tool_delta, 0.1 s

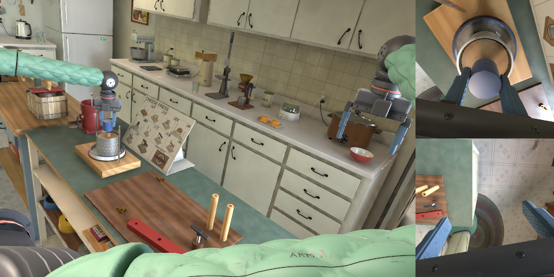R 435 234 639, 0 100 0, 88 0 -48, 110. L -397 550 1244, 0 100 0, 100 0 9, 43. Base. Camera 749, 6 41 91, 99 -15 0

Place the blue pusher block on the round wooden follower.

R500500500500500500500 L500500504501501501490 B500500500
